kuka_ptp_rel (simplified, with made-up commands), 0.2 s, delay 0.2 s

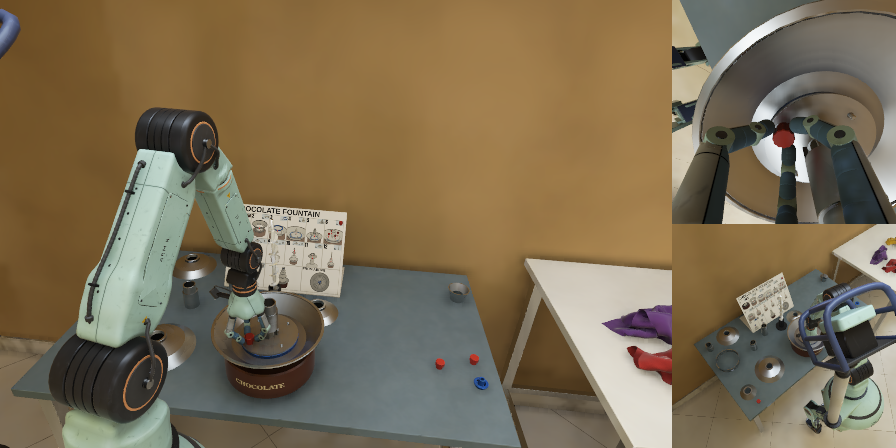R joints 13 25 127 6 19 26, 354 -86 142, 1 0 -100, 72 -69 1, 25, tips 0 -21 146, 18 6 146, -16 16 146. Torso joints 269. Base. Camera -441 -356 913, 88 6 -47, 9 -100 4

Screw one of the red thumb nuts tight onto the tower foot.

PTP_REL {A1 -0.06, A2 -0.02, A3 0.00, A4 -0.07, A5 -0.01, A6 -1.17}
GRIP(28.5)
SET_thumb({thumb_x 0.0, thumb_y -1.3, thumb_z 0.2})
SET_index({index_x 1.3, index_y 3.5, index_z 0.9})
SET_middle({middle_x -2.8, middle_y -1.8, middle_z 0.2})
